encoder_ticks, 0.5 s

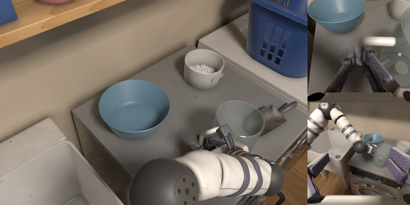R joints 151 71 95 136 125 39 13, 265 -54 1198, 39 87 -29, 91 -40 2, 120. L joints 143 23 46 115 -117 -77 -56, 512 213 947, 70 43 -58, 52 -85 0, 11. Torso joints 425. Camera 79 331 1563, 68 1 -73, 5 -100 3
3763,2860,3127,3600,3468,2486,2198,120,3671,2313,2566,3351,712,1172,1407,11,425

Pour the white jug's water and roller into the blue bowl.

3763,2860,3127,3600,3469,2486,2198,120,3720,2323,2575,3338,761,1176,1348,1,425
